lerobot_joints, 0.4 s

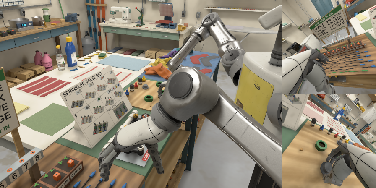R joints 54 111 -93 127 -144 53 -68, 353 -567 875, 0 0 -100, 62 -78 0, 41, tips 14 22 134, 26 79 135, 7 79 135, -11 43 71. L joints 57 86 -32 133 76 -84 61, 560 333 1179, 0 0 -100, -100 0 0, 104, tips 9 10 133, 25 -112 135, 7 -113 135, -11 -113 131. Torso joints 732. Base. Camera 560 716 1567, -4 -89 -46, -100 4 1
{"right_j1.pos": 54.1, "right_j2.pos": 111.3, "right_j3.pos": -93.1, "right_j4.pos": 127.0, "right_j5.pos": -144.5, "right_j6.pos": 53.0, "right_j7.pos": -67.6, "right_grip.pos": 39, "right_thumb_x.pos": 13.9, "right_thumb_y.pos": 22.3, "right_thumb_z.pos": 133.8, "right_index_x.pos": 25.5, "right_index_y.pos": 79.2, "right_index_z.pos": 135.3, "right_middle_x.pos": 6.9, "right_middle_y.pos": 79.3, "right_middle_z.pos": 135.3, "right_ring_x.pos": -10.8, "right_ring_y.pos": 43.2, "right_ring_z.pos": 71.2, "left_j1.pos": 56.5, "left_j2.pos": 86.3, "left_j3.pos": -32.2, "left_j4.pos": 132.7, "left_j5.pos": 75.5, "left_j6.pos": -83.8, "left_j7.pos": 61.3, "left_grip.pos": 100, "left_thumb_x.pos": 8.8, "left_thumb_y.pos": 9.9, "left_thumb_z.pos": 133.1, "left_index_x.pos": 24.9, "left_index_y.pos": -112.5, "left_index_z.pos": 134.8, "left_middle_x.pos": 6.5, "left_middle_y.pos": -112.6, "left_middle_z.pos": 135.3, "left_ring_x.pos": -11.3, "left_ring_y.pos": -113.2, "left_ring_z.pos": 131.3, "t1.pos": 731.5, "forward.pos": 0.0, "left.pos": 0.0, "turn_left.pos": 0.0}

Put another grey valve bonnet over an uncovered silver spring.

{"right_j1.pos": 54.1, "right_j2.pos": 111.3, "right_j3.pos": -93.0, "right_j4.pos": 126.9, "right_j5.pos": -144.5, "right_j6.pos": 52.9, "right_j7.pos": -67.6, "right_grip.pos": 31, "right_thumb_x.pos": 14.9, "right_thumb_y.pos": 26.3, "right_thumb_z.pos": 133.8, "right_index_x.pos": 25.5, "right_index_y.pos": 74.2, "right_index_z.pos": 135.3, "right_middle_x.pos": 6.9, "right_middle_y.pos": 74.3, "right_middle_z.pos": 135.3, "right_ring_x.pos": -10.8, "right_ring_y.pos": 43.2, "right_ring_z.pos": 71.3, "left_j1.pos": 56.5, "left_j2.pos": 86.3, "left_j3.pos": -32.2, "left_j4.pos": 132.7, "left_j5.pos": 75.5, "left_j6.pos": -83.8, "left_j7.pos": 61.3, "left_grip.pos": 100, "left_thumb_x.pos": 8.8, "left_thumb_y.pos": 9.9, "left_thumb_z.pos": 133.1, "left_index_x.pos": 24.9, "left_index_y.pos": -112.5, "left_index_z.pos": 134.8, "left_middle_x.pos": 6.5, "left_middle_y.pos": -112.5, "left_middle_z.pos": 135.3, "left_ring_x.pos": -11.3, "left_ring_y.pos": -113.2, "left_ring_z.pos": 131.3, "t1.pos": 731.5, "forward.pos": 0.0, "left.pos": 0.0, "turn_left.pos": 0.0}
